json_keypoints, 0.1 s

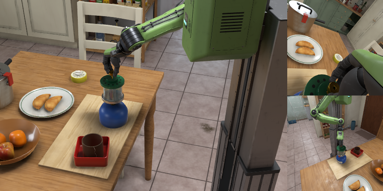R 308 -427 260, 3 -5 -100, 50 -87 5, 18, tips 14 30 124, 23 63 125, 6 63 124, -10 43 55. Base. Camera 395 953 1086, -13 -82 -56, -99 15 1
{"arm": {"points": [304.9, -421.6, 379.5, 298.5, -410.4, 258.7, 317.4, -443.5, 260.7], "thumb": [14.4, 29.8, 124.0], "index": [23.4, 62.9, 125.3], "middle": [5.5, 63.1, 124.1], "ring": [-10.0, 43.3, 55.3]}, "base": [0.0, 0.0, 0.000]}

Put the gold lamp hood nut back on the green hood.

{"arm": {"points": [305.1, -422.0, 378.7, 302.3, -417.1, 258.3, 313.8, -437.2, 259.4], "thumb": [15.4, 41.7, 120.9], "index": [22.3, 55.7, 123.2], "middle": [6.2, 58.4, 122.7], "ring": [-9.9, 42.9, 55.7]}, "base": [-0.1, 0.0, 0.000]}
